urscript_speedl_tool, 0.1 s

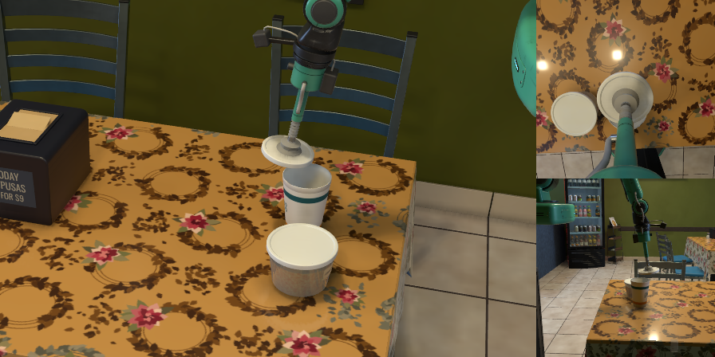R 70 781 1332, -15 99 2, 20 1 98, 0. Camera 949, 2 53 84, 100 -4 0

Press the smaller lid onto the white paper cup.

speedl(in_tool([-0.033, -0.007, 0.008, 0.03, 0.07, 0.00]), a=5)
rq_move(255)
